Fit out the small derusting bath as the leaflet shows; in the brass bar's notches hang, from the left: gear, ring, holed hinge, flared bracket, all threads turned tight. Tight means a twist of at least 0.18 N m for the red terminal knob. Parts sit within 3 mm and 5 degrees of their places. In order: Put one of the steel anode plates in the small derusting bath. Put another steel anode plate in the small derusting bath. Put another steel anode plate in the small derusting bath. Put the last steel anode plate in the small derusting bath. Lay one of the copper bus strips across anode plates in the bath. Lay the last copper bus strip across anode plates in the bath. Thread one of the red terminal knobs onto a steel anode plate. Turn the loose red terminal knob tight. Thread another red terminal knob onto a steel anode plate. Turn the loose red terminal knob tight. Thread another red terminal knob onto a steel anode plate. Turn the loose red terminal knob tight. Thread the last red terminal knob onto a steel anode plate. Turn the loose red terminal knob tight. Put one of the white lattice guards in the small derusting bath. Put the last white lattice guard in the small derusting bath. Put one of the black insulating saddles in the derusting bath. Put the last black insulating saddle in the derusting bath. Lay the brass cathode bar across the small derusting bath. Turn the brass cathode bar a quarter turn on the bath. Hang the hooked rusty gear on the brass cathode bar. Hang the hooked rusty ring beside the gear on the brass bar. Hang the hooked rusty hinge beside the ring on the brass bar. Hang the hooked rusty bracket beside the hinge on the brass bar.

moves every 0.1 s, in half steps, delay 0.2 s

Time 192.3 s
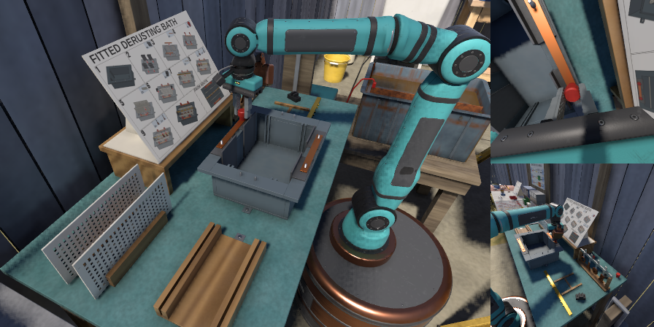C540 R500620452500600500423500564027

R502496501500584500500
R502496501500544500500
hold
hold
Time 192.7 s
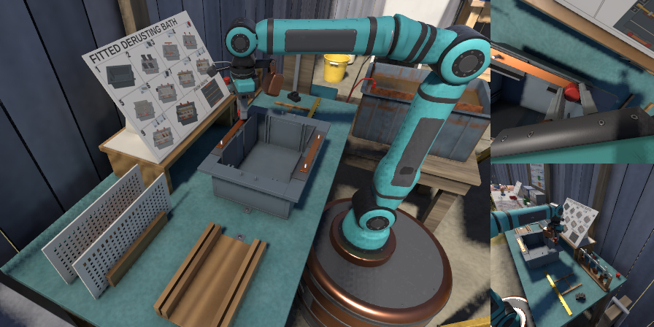C540 R500620452500600500481500598027

hold
hold
R502496500500500500510
hold
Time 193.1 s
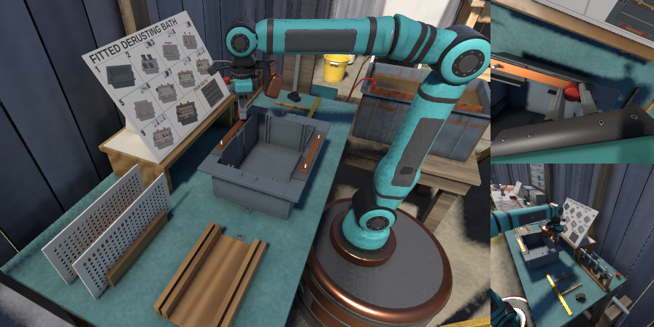C540 R500620452500600500488500599027

hold
hold
R504498500500476500500
R504498500500432500500
R504498501500390500500
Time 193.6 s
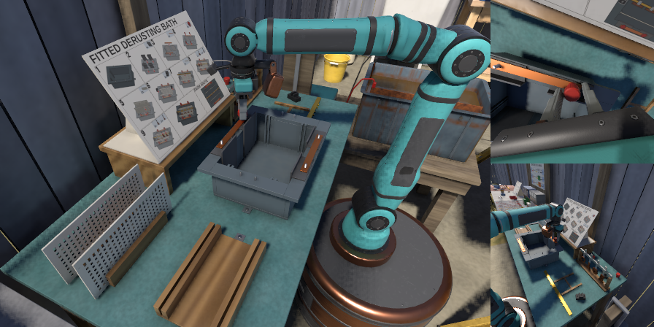C540 R500620452500600500488500599037

R502498500500362500500
R503498499500350500500
R503498499500346500500
R503498500500344500500
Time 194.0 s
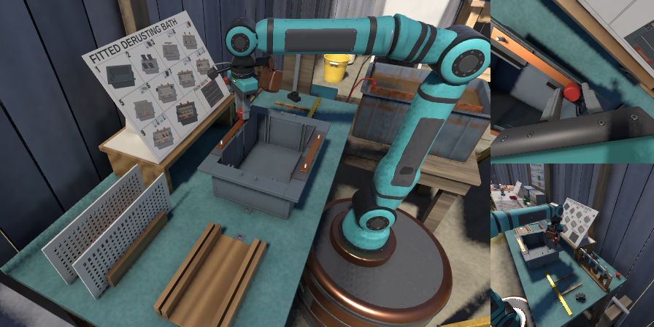C540 R501620453500600500447500585037

R502498499500344500500
R502498499500344500500
R502498500500346500500
R502496500500346500500
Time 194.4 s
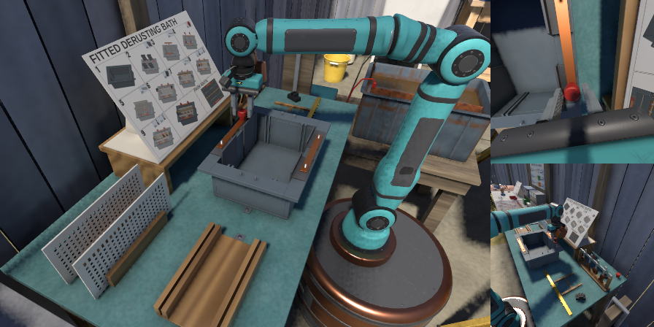C540 R501620452500600500402500521037

R502496500500346502500
R502496501499344502500
R503498499499344502500
R503498500500344500500
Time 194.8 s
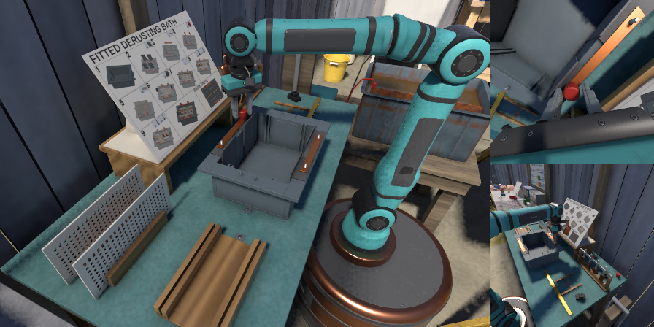C540 R500620452501600500417501444037

R503498501500344500500
R503498501500344500500
R502498500500344500500
R504498500500346500500
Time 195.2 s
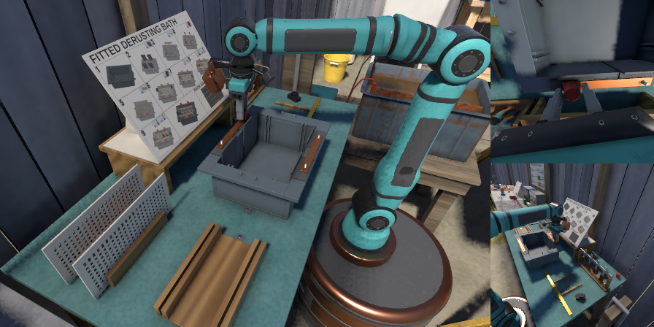C540 R500620452500600500485500401037

R502498499498346499500
R503498499498346499500
R503498500498344499500
R503498500500344500500
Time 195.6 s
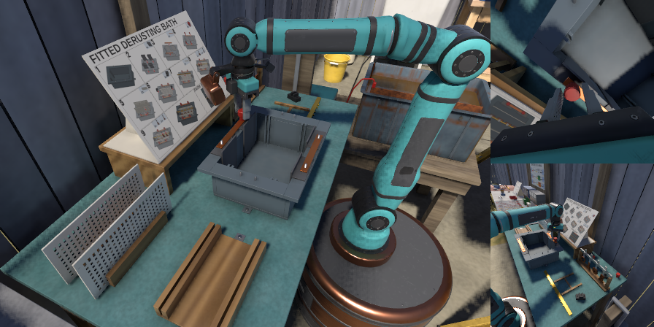C540 R500620452500600501561500421037

R503498501500344500500
R503498501500344500500
R502498500500344500500
R502498500500360500500
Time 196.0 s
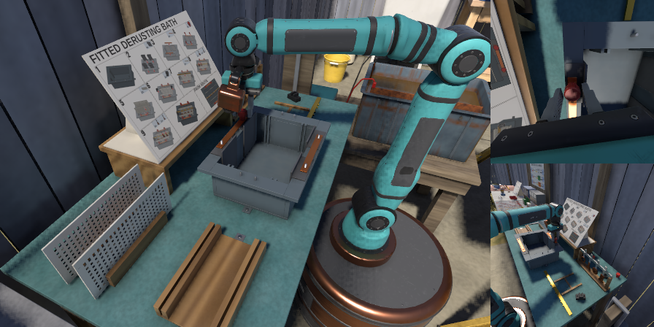C540 R501620452500600500599500490037

R502496501500386500500
R502496501500420500500
hold
hold
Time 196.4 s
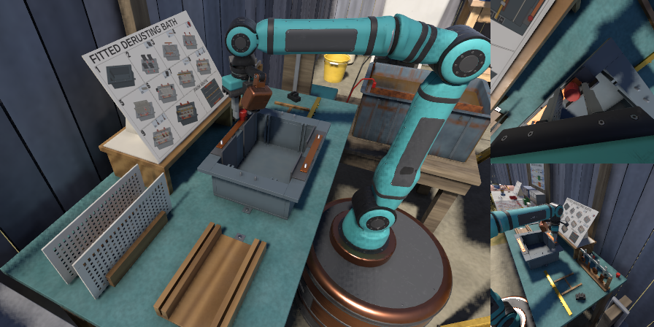C540 R501620452500600500579500561037

hold
hold
hold
R502498499500500500463
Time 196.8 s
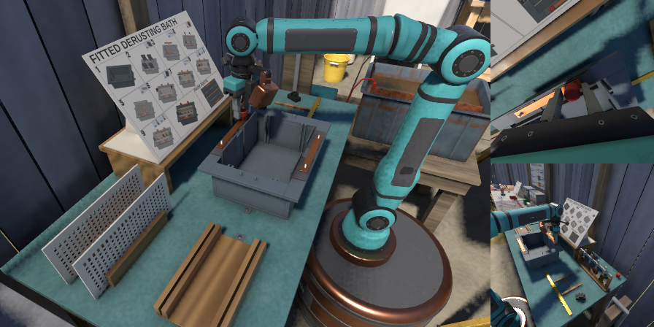C540 R500620453500600500566500575037

hold
hold
hold
R503498500500524500500
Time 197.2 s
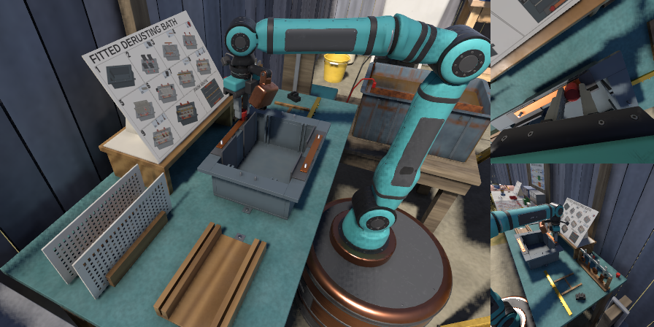C540 R500620452500600500566500575027

R503498500500568500500
R503498500500610500500
R503498500500638500500
R503498499500650500500
R503498499500654500500
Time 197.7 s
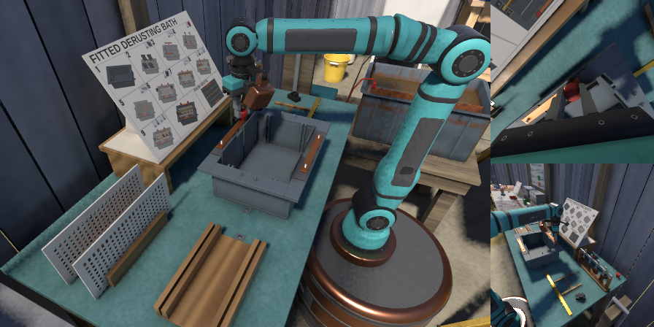C540 R500620453500600500582500557026

R502498498500656500500
R502498498500656500500
R502498500500656500500
R502498499500656500500
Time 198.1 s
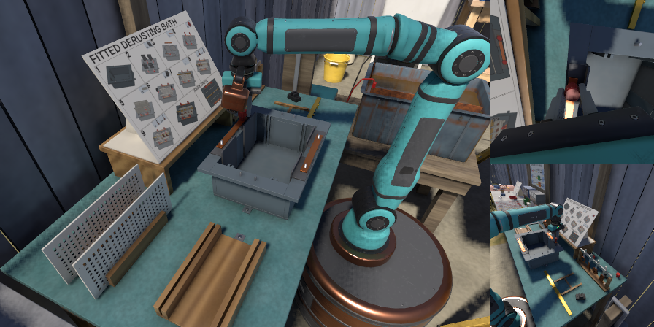C540 R501620453500600500598500482026

R502498499500656500500
R500498500500656500500
R500498500500656500500
R500498500500656500500
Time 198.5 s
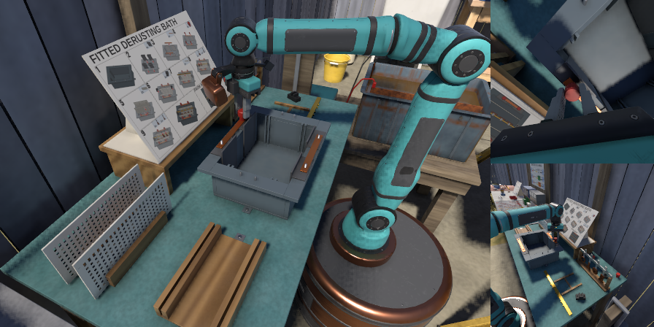C540 R501620452500600500554500416026

R500498500500656500500
R500498500500658500500
R500498500500658500500
R500498500500656500500
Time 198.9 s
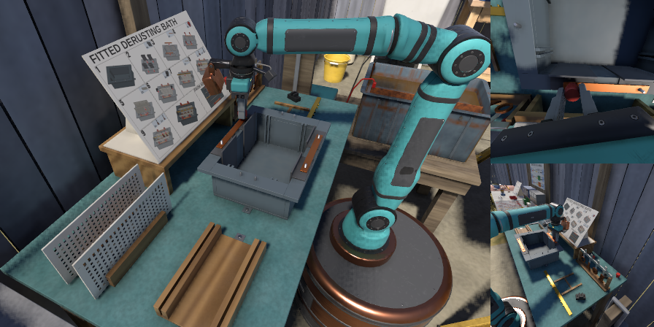C540 R501620452500600500476500403026

R501498502501656502500
R502498501502656501500
R502498501502656501500
R502498501502656501500
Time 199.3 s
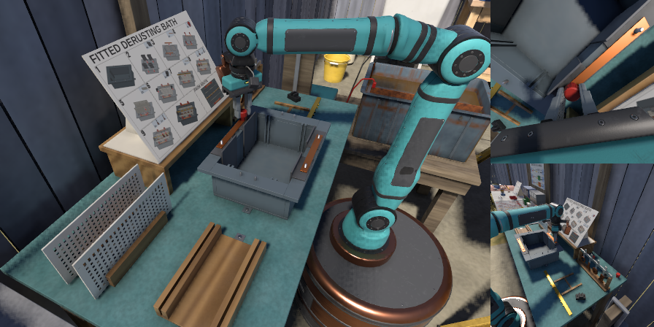C540 R501620452500600500413500451026

R502498502502656500500
R502498502500656500500
R503498501500642500500
R503498501500618500500
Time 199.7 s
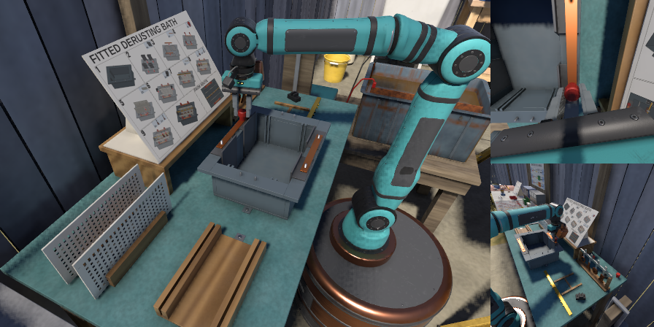C540 R501620452500600500405500530027

R503498500500582500500
R502498501500548500500
R502498501500524500500
hold
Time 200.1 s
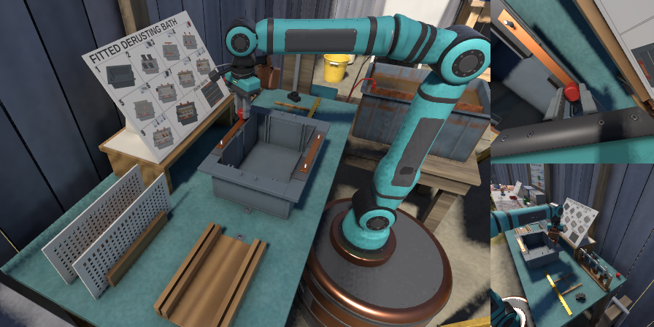C540 R501620452500600500443500582027

hold
hold
hold
R500498500500502500511
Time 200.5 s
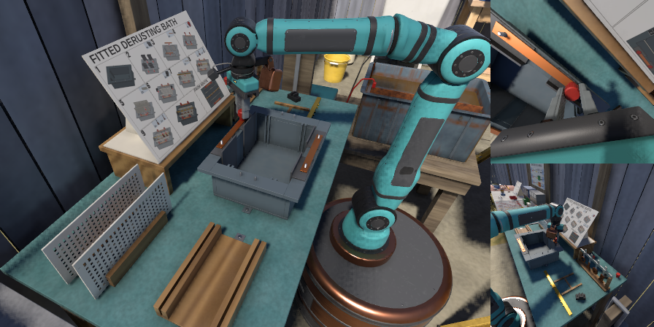C540 R501620452500600500451500587027

hold
hold
R503496499
hold
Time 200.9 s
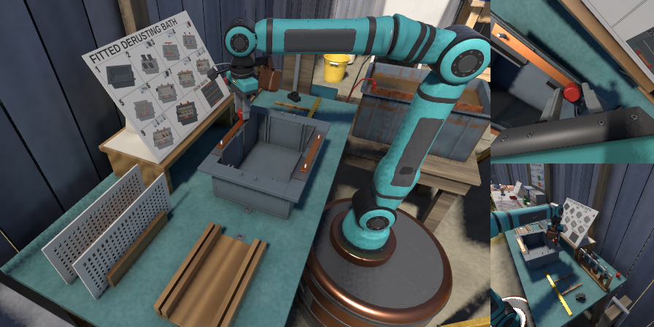C540 R500620453500600500451500587038

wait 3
R503480499
R505458503
R509428521499500502500
R514412544498498504500
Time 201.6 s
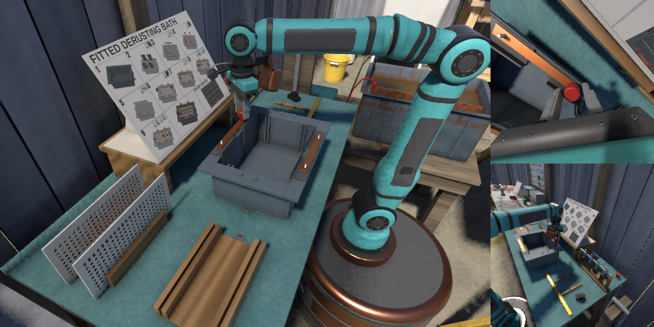C540 R500620452500600500452500588038

R525428578497498505500
R534456608496496507500
R542484629495496509500
R544498640497496510500
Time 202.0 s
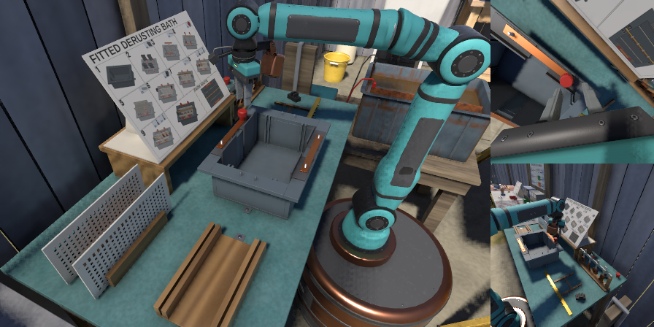C540 R502609457499600499451500587038

R544504644497496510500
R541506646497496510500
R532508648497496510500
R517510647496496510500
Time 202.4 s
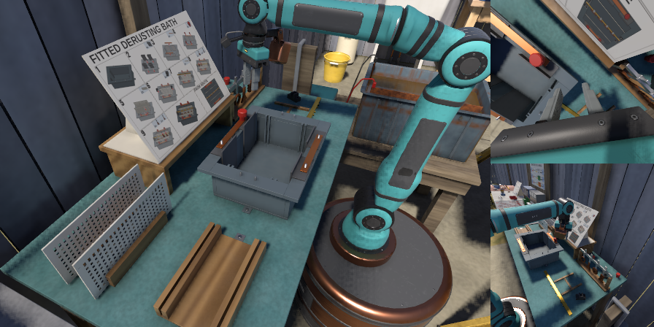C540 R508607477495600496449501586038

R492510647496494510500
R466510640495494508500
R437510631496494509500
R415512618496496509505
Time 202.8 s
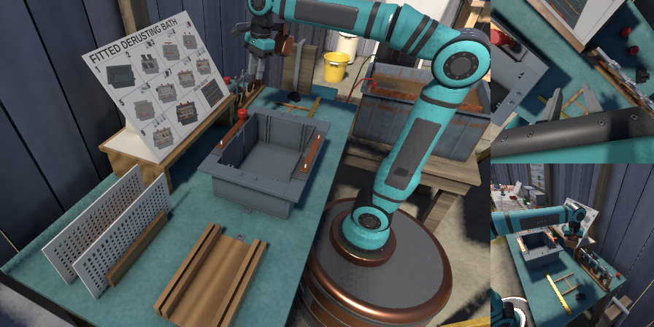C540 R511609499490599493447500585038

R395510605496496509500
R384508594496496509506
R377508589496496509500
R376510585496496509500
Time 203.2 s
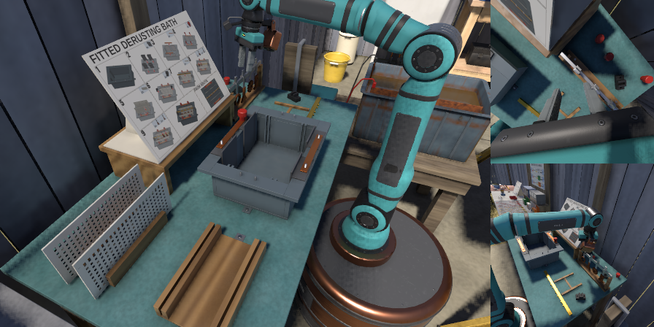C540 R500610518485598490444500583043

R383524573496496509500
R396540554494496508500
R419562526
R444578500
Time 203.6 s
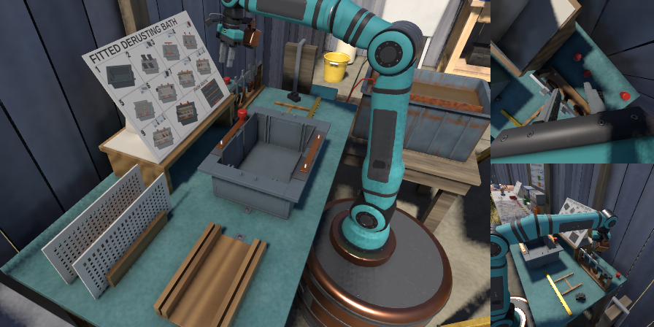C540 R481612531482597487443500582045

R465588480
R477592468
R482596465
R485594465
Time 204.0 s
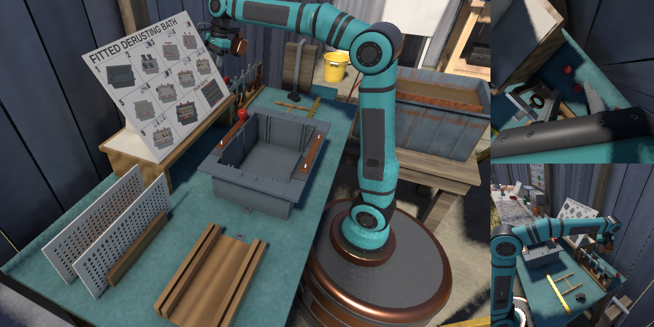C540 R470623534480597485441501581045

R488584467
R491570472
R495546481
hold
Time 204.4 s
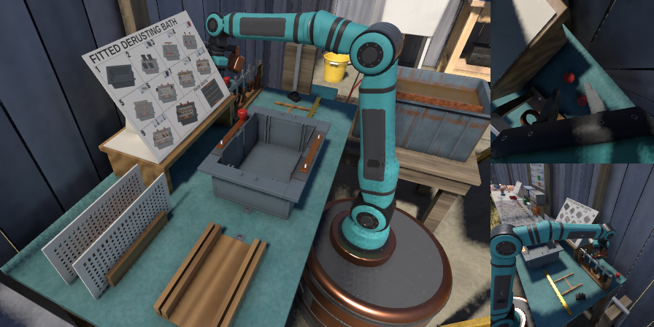C540 R468637529480597485442501581045

hold
hold
hold
hold
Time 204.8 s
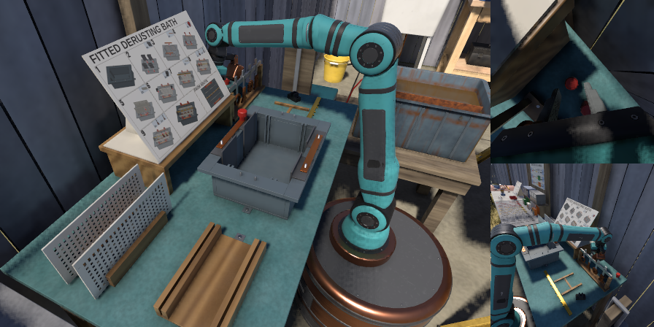C540 R467643527479597485442500581045

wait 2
R500506497
R498518496
R495532493
R493542492
R493540492
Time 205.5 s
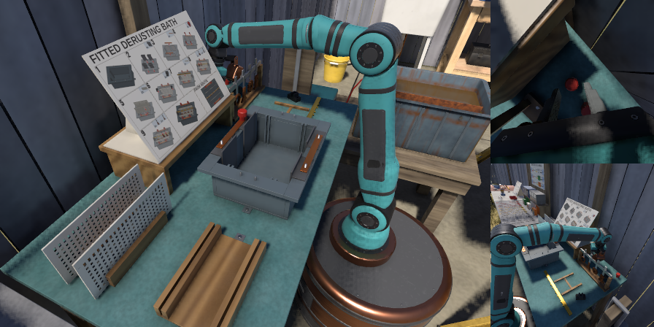C540 R467645526479597485442500581045

R495532493
R498518496
hold
hold
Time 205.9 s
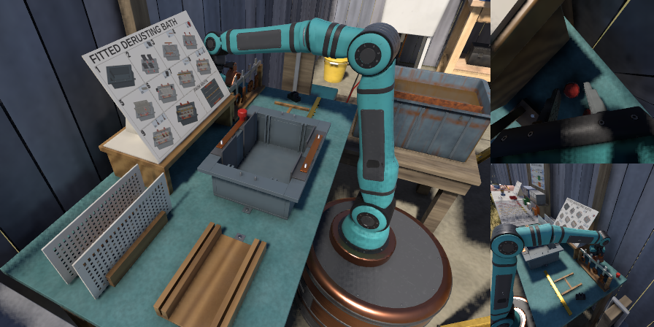C540 R465651525480597485442501581045

hold
R501498498502500501460
R501498498502500501460
R501498498502500501463
hold
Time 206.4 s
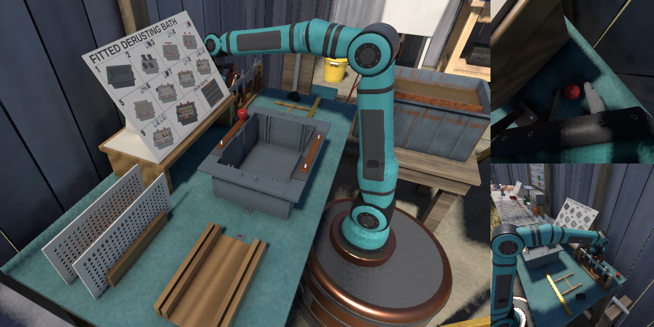C540 R465652525479597485442500581037

hold
hold
R505480507501500498500
R509458515504500495500
R517420529507500488500
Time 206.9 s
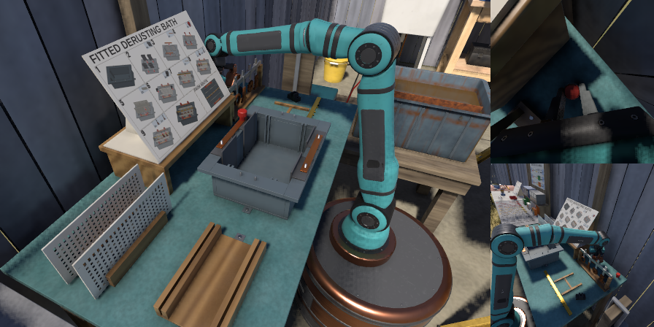C540 R465652525479597485442500581026

R523390542511500483500
R530368549513500480500
R536358548515500478500
R549358538515500481500
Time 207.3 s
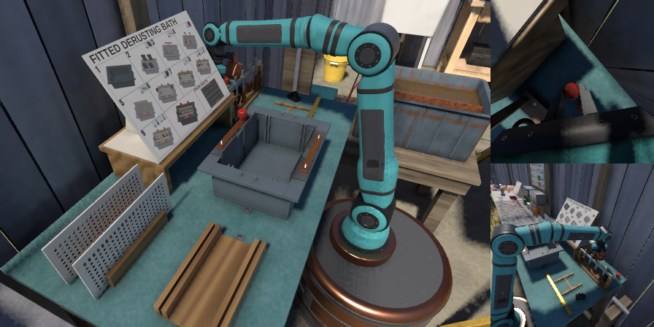C540 R467641530484598489442500581026

R567362521513500483500
R589380492510500487500
R608402466507500490500
R618434438502500497500
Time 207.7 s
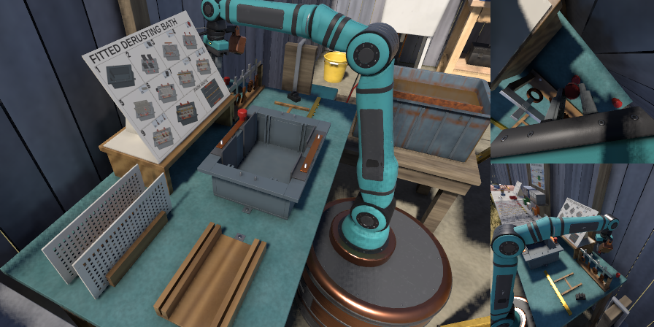C540 R475620535494600496441500581026

R622458421500500500500
R623476409498500503500
R619484402496500505500
R609488389495500506500
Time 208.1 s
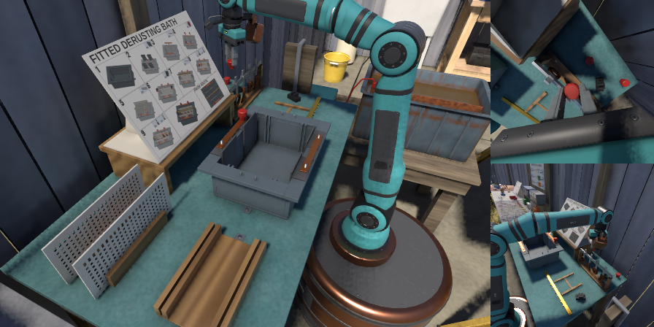C540 R492610527496600498442499581026

R593490377495500506500
R567490363494500508500
R540490353492498507500
R510490350492498507500
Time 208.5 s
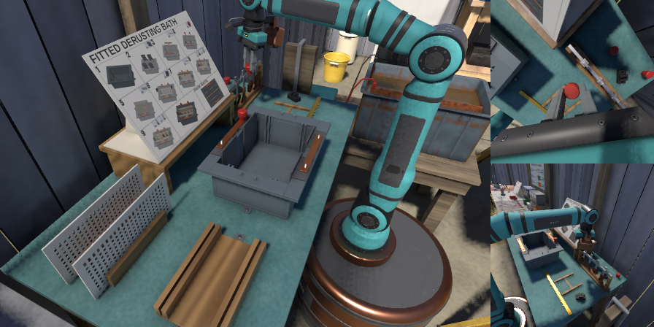C540 R508608510493600496442499581026

R485490346492498507500
R468490347494500508500
R455490348494500508500
R451490347494500508500
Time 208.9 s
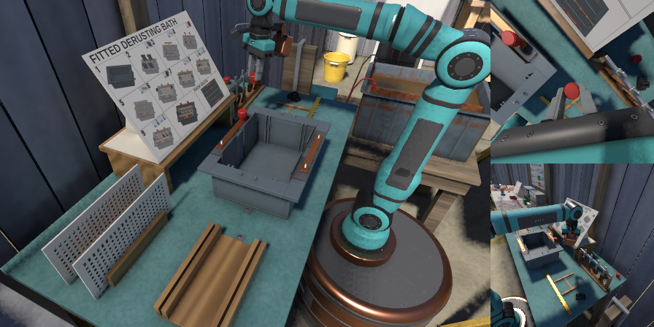C540 R509607488489599493441499581026

R450490348494500508500
R449490347492500507500
R448488348492500507500
R448490348492500507500
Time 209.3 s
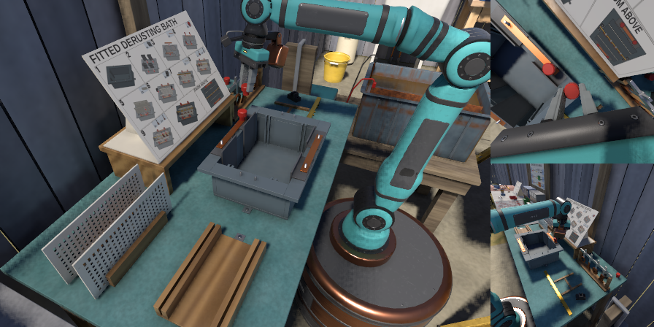C540 R502606466486599491442499581026

R448490348494498508500
R448490348494498508500
R449494351494498508500
R455516370
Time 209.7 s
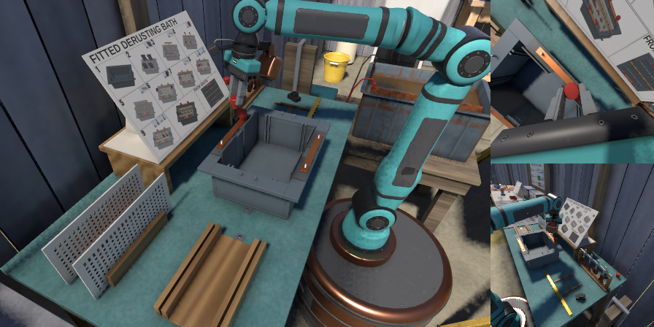C540 R494605443482598488442499581026

R462540393493500505500
R477556430
R489560460
R495544483499500502500
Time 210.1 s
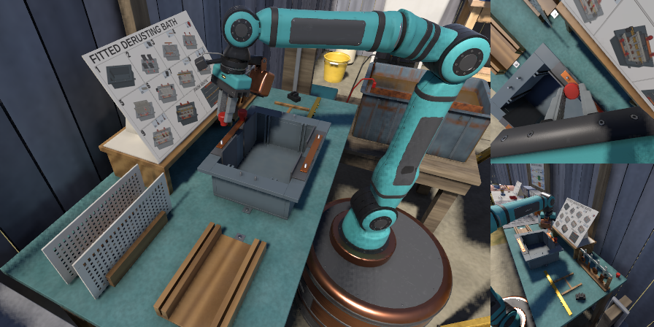C540 R488608424480597486441499581026

hold
hold
hold
hold
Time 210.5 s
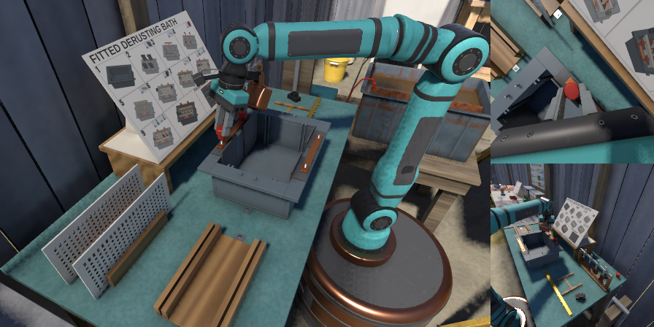C540 R486615421479597485441500581026

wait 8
R503504503
R504510501
R504516501
R503516500
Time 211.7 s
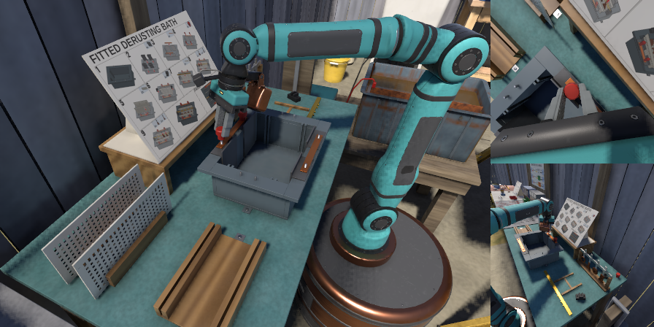C540 R486615421479597485441500581026

R503516500
R502514501
hold
hold
